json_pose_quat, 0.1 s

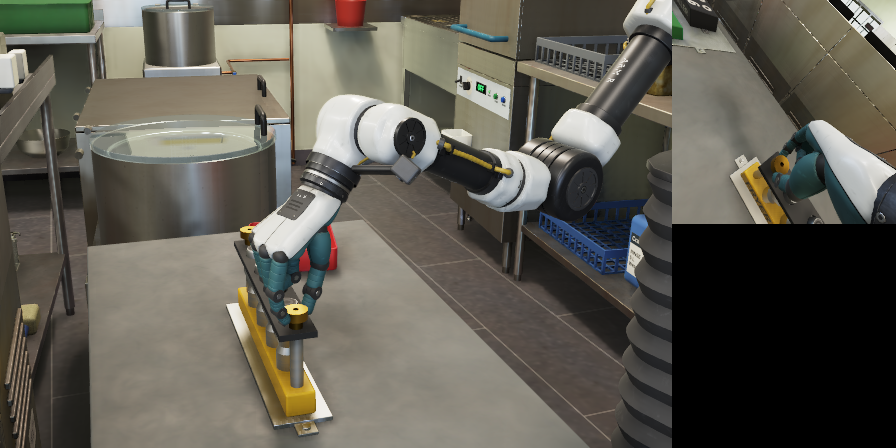R 635 -246 136, 1 0 -100, 99 11 1, 10, tips 14 29 124, 17 64 125, 7 44 63, -10 41 56, -22 41 51. Base. Camera 1088 447 538, -56 -76 -34, -81 59 0
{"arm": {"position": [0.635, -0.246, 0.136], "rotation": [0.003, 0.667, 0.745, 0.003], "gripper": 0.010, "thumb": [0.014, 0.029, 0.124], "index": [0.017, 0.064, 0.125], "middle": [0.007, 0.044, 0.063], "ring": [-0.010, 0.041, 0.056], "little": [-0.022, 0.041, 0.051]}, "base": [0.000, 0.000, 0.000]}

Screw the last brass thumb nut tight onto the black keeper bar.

{"arm": {"position": [0.636, -0.246, 0.136], "rotation": [0.003, 0.764, 0.645, -0.002], "gripper": 0.000, "thumb": [0.020, 0.063, 0.109], "index": [0.021, 0.032, 0.110], "middle": [0.007, 0.045, 0.063], "ring": [-0.010, 0.043, 0.056], "little": [-0.022, 0.042, 0.050]}}
